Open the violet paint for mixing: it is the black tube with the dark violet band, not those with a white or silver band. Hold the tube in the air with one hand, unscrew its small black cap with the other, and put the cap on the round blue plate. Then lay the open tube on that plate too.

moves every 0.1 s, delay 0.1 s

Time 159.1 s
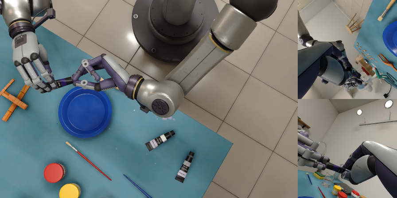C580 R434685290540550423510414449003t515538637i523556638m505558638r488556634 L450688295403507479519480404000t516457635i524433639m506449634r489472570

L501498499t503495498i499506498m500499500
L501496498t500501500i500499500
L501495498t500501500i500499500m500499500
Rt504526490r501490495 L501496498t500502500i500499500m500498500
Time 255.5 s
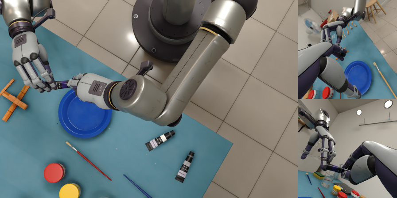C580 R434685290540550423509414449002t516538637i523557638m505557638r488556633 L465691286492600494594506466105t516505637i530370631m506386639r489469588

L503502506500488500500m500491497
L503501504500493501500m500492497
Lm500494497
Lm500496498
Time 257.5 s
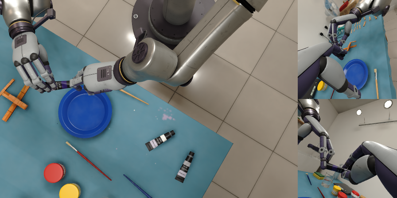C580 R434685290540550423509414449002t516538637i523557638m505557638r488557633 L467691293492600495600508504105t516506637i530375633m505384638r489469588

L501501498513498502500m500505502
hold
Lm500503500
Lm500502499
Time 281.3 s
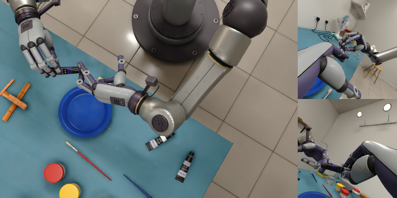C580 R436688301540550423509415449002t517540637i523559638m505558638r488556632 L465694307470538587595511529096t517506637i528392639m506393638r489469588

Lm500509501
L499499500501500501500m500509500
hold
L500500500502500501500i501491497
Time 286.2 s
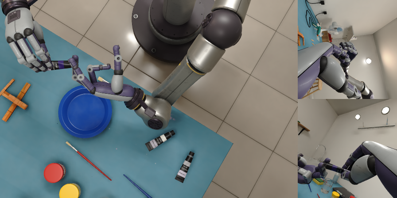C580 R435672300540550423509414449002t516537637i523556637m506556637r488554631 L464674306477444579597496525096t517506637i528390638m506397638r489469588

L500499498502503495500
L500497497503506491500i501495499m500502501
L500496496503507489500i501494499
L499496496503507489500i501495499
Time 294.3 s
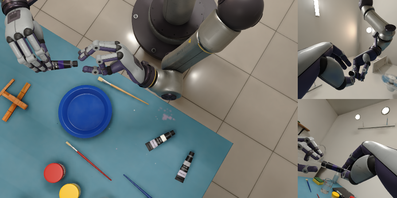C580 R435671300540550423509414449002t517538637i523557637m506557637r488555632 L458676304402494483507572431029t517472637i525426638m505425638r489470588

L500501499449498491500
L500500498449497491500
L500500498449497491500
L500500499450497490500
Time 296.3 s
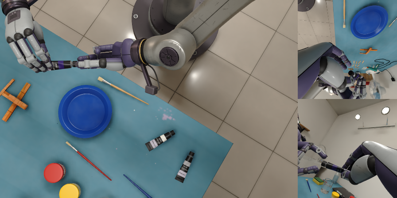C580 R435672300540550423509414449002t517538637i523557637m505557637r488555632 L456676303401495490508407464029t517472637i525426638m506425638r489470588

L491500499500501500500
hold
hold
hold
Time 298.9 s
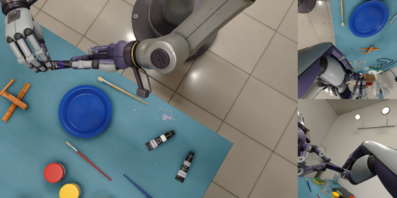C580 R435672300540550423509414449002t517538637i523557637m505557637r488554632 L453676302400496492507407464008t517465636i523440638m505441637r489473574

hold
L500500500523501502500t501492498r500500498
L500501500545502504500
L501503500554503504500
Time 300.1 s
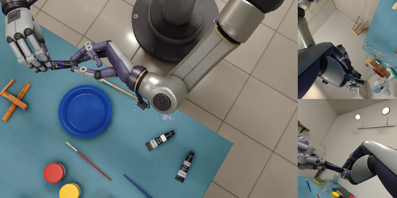C580 R435672300540550423509414449002t516538637i523557637m505557637r488555632 L453676303400496492508493401007t516465637i523441638m506441637r489473571

L500501501553502505500t502490497i500505498m500504498
L500501501553502505500t502489497m500506497
L500500501552502505500i500506498
L500500501552502505500
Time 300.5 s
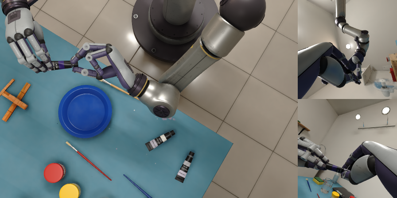C580 R435672300540550423509414449002t516538637i523557637m505557637r488555632 L453676303400497492504565424007t516465636i523440638m506441637r489473571

L500501501553502505500
L500501501554502505500
Rt502528489i499485494 L500500501553502505500
L500500501553502505500
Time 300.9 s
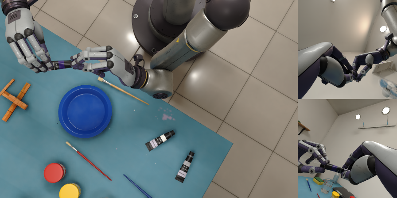C580 R435672300540550423509414449002t516538637i523557638m505557638r488556633 L453675303400496493497600492007t516465636i523440638m505441637r489473571

L500500501553502504500
L500500501552502504500
L499500501553502504500
L499500500553502504500
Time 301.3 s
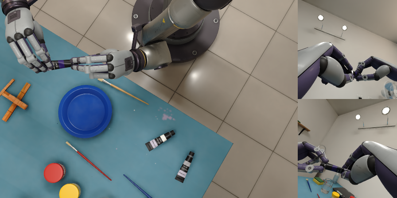C580 R435672300541550423509414449002t516538637i523557638m505557638r488556633 L453675303400495493492583556007t516465636i523440638m506441637r489473571

L500499501553502503500
L500499501553502503500
L500499500553502504500
L500500500554502504500
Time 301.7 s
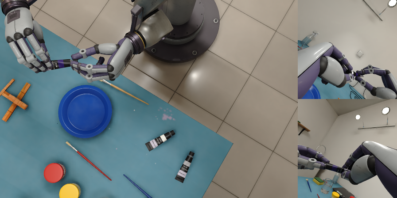C580 R435671300541550423509414449002t516539637i523557638m506557638r488556633 L453675303400495493492510599007t516465636i523440638m506441637r489473571

L500500500553502503500
L500499500552502503500
L500499500550503503500
L500499501542503502500
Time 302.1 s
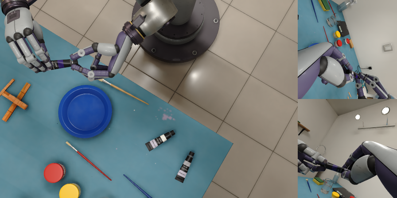C580 R435671300541550423509414449002t516539637i523557638m505557638r488556633 L453675302400494492497437578007t516464636i523440638m506441637r489473571

L500500500534502501500
L500500500530502502500
L500500499524501501500
L501501500513501500500
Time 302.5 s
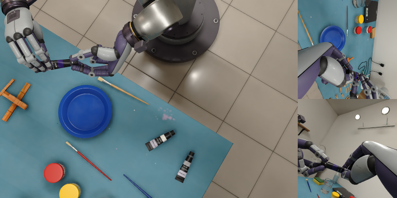C580 R435671300541550423509414449002t516539637i523558638m505557638r488556633 L453675302400496492500410543007t516464636i523440638m506441637r489473571

hold
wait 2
Lt501493498i500504499m500504498
Lt500499500i500501500m500501500
Lt500501500i500499500m500499500
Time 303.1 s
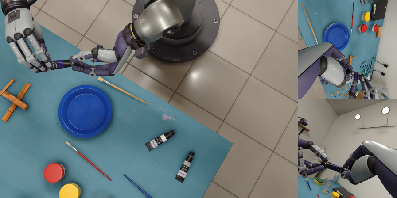C580 R435672300541550423509414449002t516539637i523558638m506557638r488556633 L453675302400496492501408540008t517465637i523439638m505441638r489473571

Lt500502500i500499500m500498500
Lt500502500i500498500
Lt500503500i500498500m500498500
Lt500507500i501490500m500489500r500500505
Lt500505500i501488500m500487500r500499510
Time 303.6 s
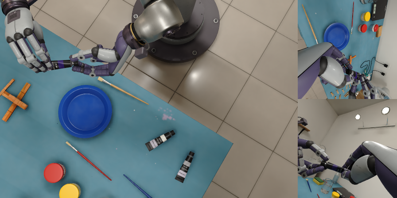C580 R435672300541550423509414449002t516539637i523558638m506557638r488556633 L453675302400496492501408540018t516469637i524434638m506436638r489473571

Lt500502500i501489499m500491500r500499512
Lt500499500i500496499r500498510
Li500501500r500498508
Lt500499500i500502500r500498505
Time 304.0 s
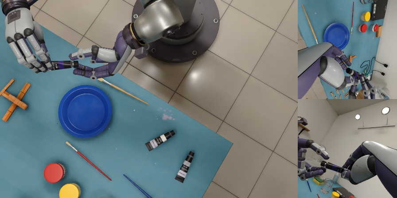C580 R435672300540550423509414449002t516539637i523558638m506557638r488555632 L453675303400496492501408540028t516471637i525425638m506427638r489471585

L500499500496499500500
L499499500485499499500
L499500500475499498500
L500501500471498497500r500500501
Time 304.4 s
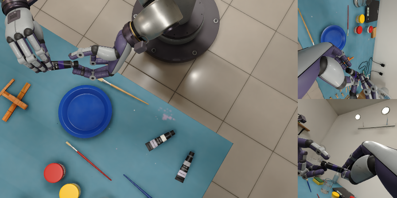C580 R435672300540550423509414449002t516539637i523558638m506557638r488555632 L453675302400495492499418558027t516471637i524427638m506427638r489470587

L500500501466498497500
L500500501456498496500
L500501501448498496500
L500500502445498496500
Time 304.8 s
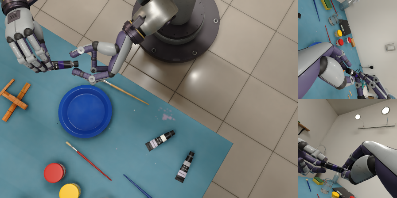C580 R435672300540550423509414449002t516539637i523558638m505557638r488555632 L453675303400496492494468594027t516471637i524427638m505427638r489470588

L500500502445498496500
Rt503527489i499483492 L500500501445498497500
L499501501446498497500
L500502501445498497500
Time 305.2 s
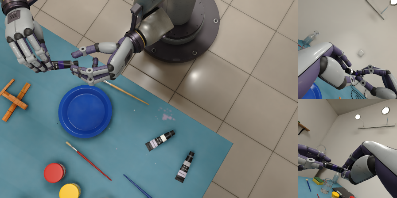C580 R435672300540550423509414449002t517539637i523558638m506557638r488555632 L453675303400497492491547588027t516471637i524427638m506427638r489470588

L500502501446498497500
L500502501446499497500
L500501501445499496500
L501501500445499496500
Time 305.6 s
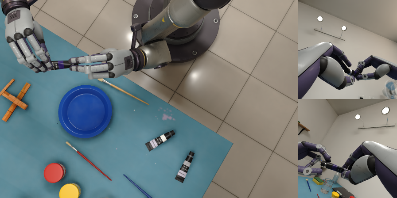C580 R435672300540550423509414449002t517539637i523558638m505557638r488555632 L453675303401496491494596526027t516471637i524427638m505427638r489470588

L501501500446499495500
L501502500445499495500
L501502500445499495500
L501502500445499495500
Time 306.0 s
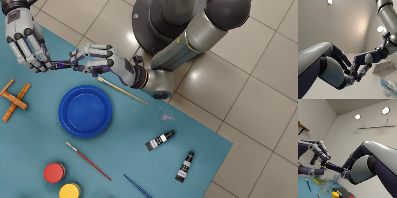C580 R435672300540550423509414449002t517539637i523558638m506557638r488555632 L453676303401495491501586448027t516471637i524427638m506427638r489470588

L501501500445499494500
L501501499445498494500
L501501498445498494500
L500501498446498494500
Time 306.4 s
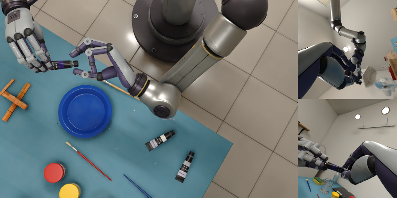C580 R435672300540550423509414449002t517539637i523558638m506557638r488555632 L453676303400495491507521403027t516471637i524427638m506427638r489470588

L500499499445498494500
L500499499445498494500
L501499499458499496500
L501499500480500498500
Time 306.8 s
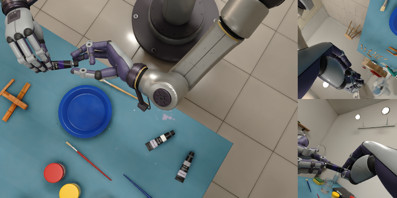C580 R435672300540550423509414449002t517539637i523558638m505557638r488555632 L453676302400495492509448415027t516471637i524427638m505427638r489470588

hold
L500500500
hold
Rt502523492i499485494m500498499r501497499 Lt500495500i500504500m500505500
Rt502520493i499487495 L500499500
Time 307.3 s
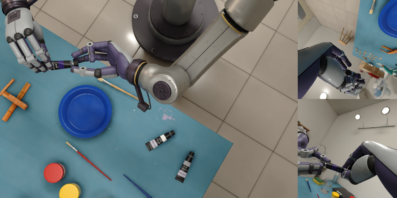C580 R435672300540550423509414449002t517539637i523558638m506557638r488555632 L453676302400496492509445417026t516470637i524427638m505428638r489470588

Rt502518494i499488495r500498499 Li500504500m500505500
Rt501517494i499489495 L500499500t500496500i500504500m500505500
Rt501516495i499490496m500499499 Lt500496500i500504500m500505500
Rt501515495 Lt500496500i500505500m500505500
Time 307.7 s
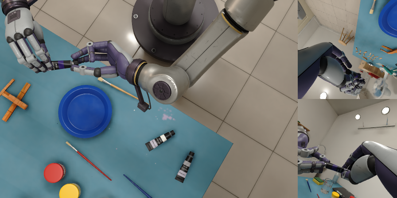C580 R435672300540550423509414449003t517539637i523558638m505558638r488556633 L453675302400496492509445417014t516464637i524433638m505435638r489470588

Ri499491496 Lt500501500i500505500m500505500
Rt501514495r500498499 Lt500501500i500505500m500505500
Ri499491497 Li500505500m500500499
Rt501514496 Li500505500m500499500
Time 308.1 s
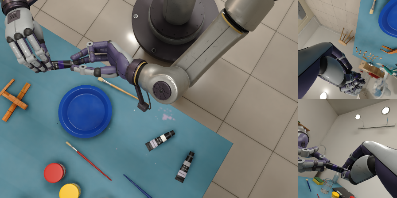C580 R435672300540550423509414449003t517538637i523558638m506558637r488556632 L453675302400496492509445417010t516466637i523438638m505439638r489470588

Lt500496499i500501499m500502499
Rt501513496 Lt501492498i500502499m500505499r500500497
Li500501499r500502495
L500499501500498499500i500503499
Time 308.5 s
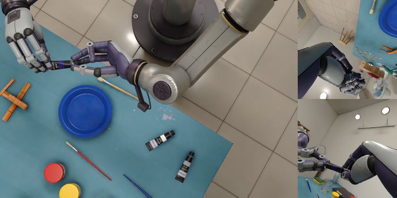C580 R435672300540550423509414449003t517538637i523558638m506558637r488556632 L453675302400496492509445417008t517464637i523439638m505440638r489470586

L499497503500495497500t500493498r500501495
L499496505500493496500t500491498i500504498m500504498r500501495
L499497506501493496500r500501495
L499497505501493496500r500501495
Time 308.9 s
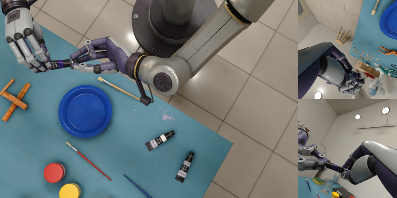C580 R435671300541550423509414449003t517538637i523558638m506558637r488556633 L453674304401501484513445418008t517464637i523439637m506440638r489472580

L499497505500493496500i500504499m500504498r500501495
L499496506500493496500r500501495
L498496505501493496500t500490497i500505499m500505498r500500495
L498497505501493496500
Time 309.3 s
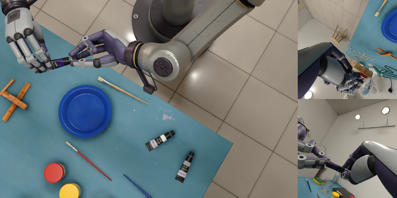C580 R435671300541550423509414449003t517538637i523558638m505558637r488556633 L453673305404506473519445419007t517464637i523439638m505440638r489473573

L498497505501493496500t500489497i500506498r500499497
L499497504501495497500m500506497
L500499501500499499500
L500501499500502500500
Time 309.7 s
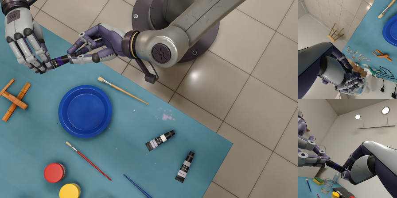C580 R435672300541550423509414449003t517538637i523558638m506558637r488556633 L452673307406510467522444420007t517464637i523439638m506440638r489472571

L500501499t500488496
hold
L500500500500500501500
hold
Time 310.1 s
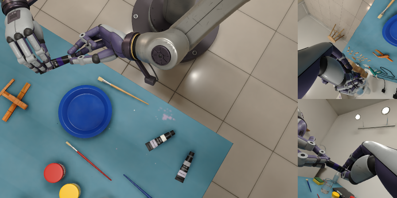C580 R435672300541550423509414449003t517538637i523558638m505558637r488556633 L452673306406510469521445419007t517463637i523439638m505440638r489472571

hold
hold
L500500501522498507500
L500501501543495514500
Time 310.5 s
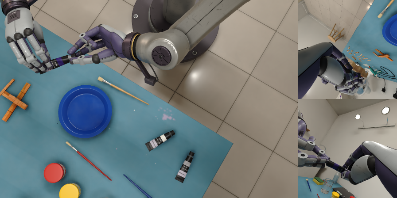C580 R435671300541550423509414449003t517538637i523558638m506558637r488556633 L452673307406510469524456414007t517463637i523439638m505440638r489472571

L500501500552494517500
L500500501552495518500
L500500500552495519500
L501500501553494519500
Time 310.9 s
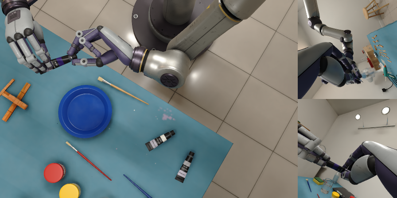C580 R435672300540550423509414449003t517538637i523558638m506558637r488556633 L452673307406511469533534412007t517463637i523439638m505440638r489472571

L500500501553494519500
L500500501553494518500
L500500501552494518500
L500500501552494518500
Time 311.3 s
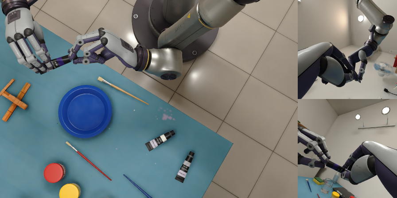C580 R435672300541550423509414449003t517538637i523558638m506558637r488557633 L452672307405510469521592467007t516463637i523439638m506440638r489472571

L500500501552494518500
L500500502553494518500
Rt500513496i499492497m500499500 L500500502553494517500
L500499501553494517500
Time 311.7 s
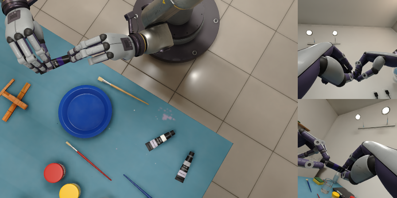C580 R435672300541550423509414449003t517538637i523557638m506558638r488557633 L452672307405510470496590543007t516463637i523439638m505440638r489472571

L501498501552493517500
L501499501553493518500
L500499500553494518500
L500499500554494517500
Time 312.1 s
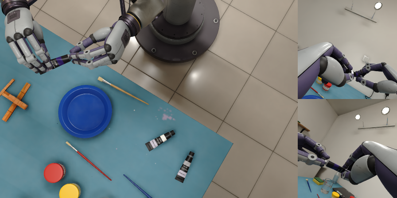C580 R435672300541550423509414449003t516538637i523557638m506558638r488557633 L453672307405509469473532591007t517463636i523439638m505440638r489472571

L501499500554494517500t500489497
L501499500553494517500
L502500499553494516500
L501500500549496515500
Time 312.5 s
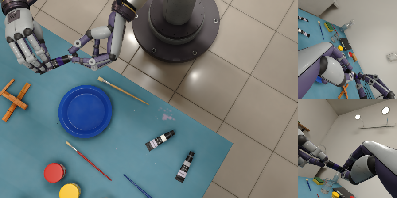C580 R435671300541550423509414449003t516538637i523557638m506558638r488556633 L453672306406510467467450580007t517463637i523439638m506440638r489472571

L499499501530499510500
L499498501511500503500
hold
L500501500500501499500
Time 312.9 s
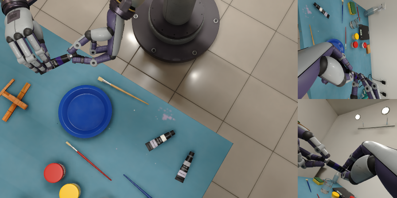C580 R435671300541550423509414449003t516538637i523558638m506558638r488556633 L453672307406510468471428563007t517463637i523439638m506440638r489472571

L500501500
hold
L502500500
R497501499t500512497 L509500503t499491497i500505498
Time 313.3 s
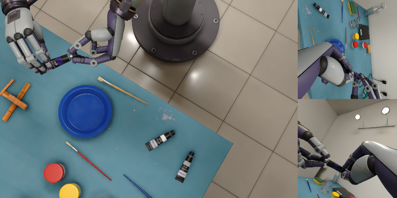C580 R435672300541550423509414449003t516538637i523558638m505558638r488556633 L453672307406510469471428563007t517463637i523439638m505440638r489472571

R494501498i500493497 L517500504498501499500
R492501498 L517504499495504496500t499491498
R491501497t500511496 L512510492492508493500i500503499
R490503495501501501500 L506514486489510492500t500491498
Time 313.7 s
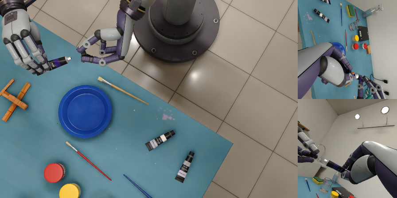C580 R432672299540550423509414449003t516538637i523558638m505558638r488556633 L460674307404513474472434570007t516464637i523440637m506440638r489472571

R491506495503501501500 L501516484488510491500
R496509495504501501500t500511497r500499500 L499516483488511490500
R500510494505501502500 L499515482488511490500
R505511494506501502500 L500516483488511490500
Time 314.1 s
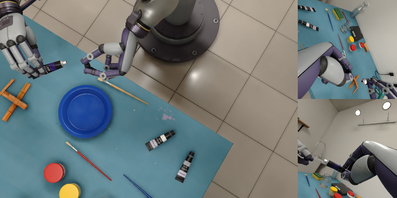C580 R430676297538555426510418444003t516538637i523558638m505558638r488556633 L460681300404523487477452584007t516464637i523440637m505440638r489472571

R506512494507501502500 L499516483488511490500
R508513494508501502500 L499515483488510491500
R507513495508502503500 L499515483488510491500
R508513495507502503500r500497499 L499516483488511490500
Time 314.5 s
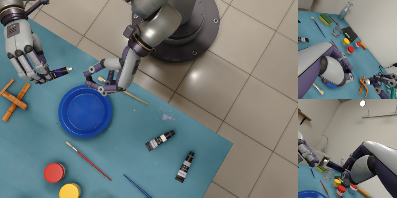C580 R433682295535564432512425435003t516538637i523558638m506558638r488556633 L459688293407536497486471595007t516464637i523440637m506440638r489472571

R508512495507501503500 L499516483488511490500
R507513495507501502500 L499515483488511491500
R507512495507502502500 L499515484488511491500
R507512495507501502500 L499515484488511491500
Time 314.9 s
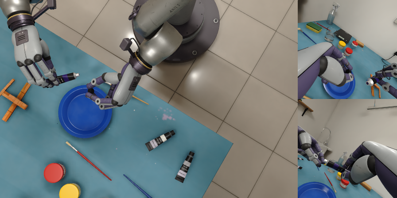C580 R436688293531572438513432428003t516538637i523558638m506558638r488555633 L459696286413549505500489599007t516464637i523440637m506440638r489472571

R507510495506501502500 L498515484488511490500
R505510496506501502500 L498515483488511490500
R505509496505501502500 L499516484488510491500
R505509496505501502500 L498516484488511491500
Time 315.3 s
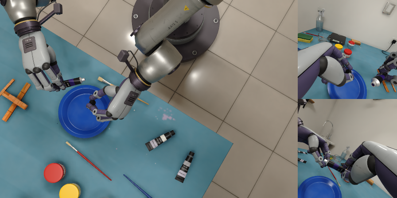C580 R438692291528578444513439422003t516538637i523558638m506558638r488555633 L459702280421561509514504599007t516464637i523440637m506440638r489472571

R505507496504501502500 L498516484488511491500
R504506497504501501500 L498515485488510491500
R503506498504501501500 L498515487489509492500
R502504499 L495521490492507494500
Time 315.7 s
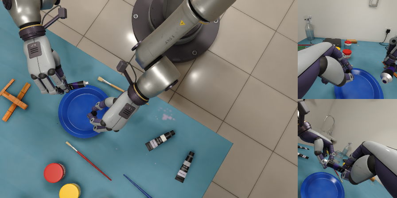C580 R440695290525582449514444418003t516538637i523558638m505558638r488555633 L458710273433574509534520592007t516464637i523440637m506440638r489472571

L492528494495505496500
L491530498497502498500
R501500500 L492526500
L493522501
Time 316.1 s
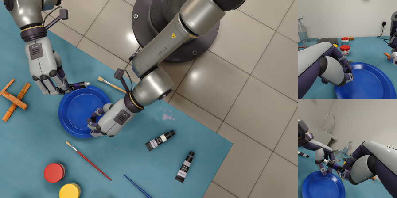C580 R440696290525582449514445418003t516538637i523558638m506558638r488555633 L455722271437577508538523589007t516464637i523440637m505440638r489472571

L494517500
L497510500
L499502500
hold
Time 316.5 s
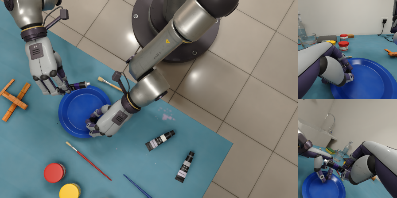C580 R440696290525582449514445418003t516538637i523558638m506558638r488555633 L453727271436577508538523590007t516464637i523440637m505440638r489472571

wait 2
L500500500t500493498i500502499m500504498
Lt500498499i500501499m500501499
Lt500501500i500499500m500499500
Lt500501500i500499500m500499500
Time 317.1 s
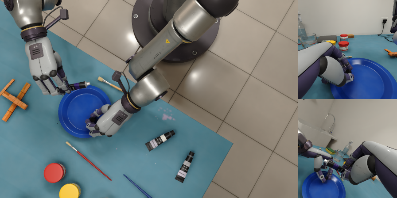C580 R440696290525582449514445418003t516538637i523558638m506558638r488555633 L453727271436577508538523590009t517465637i523439637m506439638r489472571

Lt500502500i500498500m500498500
Lt500503500i500498500m500498500
Lt500506500i501492500m500493500r500500503
Lt500512500i501488501m500487500r500499509
